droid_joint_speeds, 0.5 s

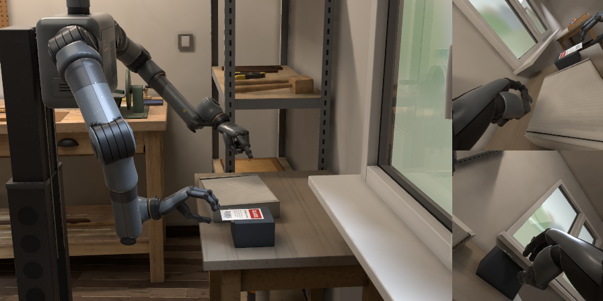R joints 30 48 -110 88 -66 -102 139, 418 -187 84, 87 -12 -48, 49 3 87, 31, tips 17 23 124, 26 70 125, 6 70 125, -15 70 121. L joints 15 72 -58 103 -7 6 61, 513 209 122, 25 -25 -93, -66 66 -36, 0, tips 35 -77 94, 30 -110 121, 6 -40 65, -13 -38 59. Torso joints 809. Base. Camera 446 -1736 699, 1 96 -27, 100 -1 0

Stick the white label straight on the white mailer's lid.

[0.03, -0.05, 0.08, -0.14, 0.02, 0.11, 0.06, 0.68, 0.000, 0.000, 0.000, 0.000, 0.000, 0.000, 0.000, 0.000, 0.000, 0.000, 0.000, 0.000, 0.00, 0.00, 0.00, 0.01, 0.00, 0.00, 0.00, 1.00, 0.000, 0.000, 0.000, 0.000, 0.000, 0.000, 0.000, 0.000, 0.000, 0.000, 0.000, 0.000, 0.000, 0.000, 0.000, 0.000]
